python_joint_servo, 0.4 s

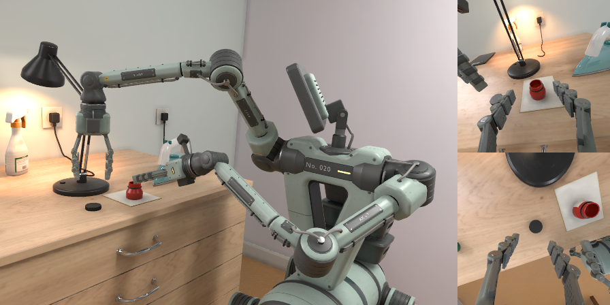R joints 136 -2 123 77 38 79 -111, 531 -489 906, 0 0 -100, -83 56 0, 64. L joints 67 -16 -69 91 -127 48 12, 379 -434 884, 5 -93 -37, -100 -6 0, 82. Torso joints 200. Camera 1156 416 1197, -79 -58 -19, -60 80 8
right.servo_j([2.370, -0.037, 2.150, 1.353, 0.659, 1.373, -1.946])
right.gripper.move(0.064)
left.servo_j([1.161, -0.273, -1.206, 1.594, -2.220, 0.846, 0.212])
left.gripper.move(0.082)
torso.move(0.200)

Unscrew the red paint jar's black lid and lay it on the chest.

right.servo_j([2.378, -0.037, 2.141, 1.315, 0.652, 1.415, -1.928])
left.servo_j([1.270, -0.262, -1.122, 1.636, -2.124, 0.986, 0.245])
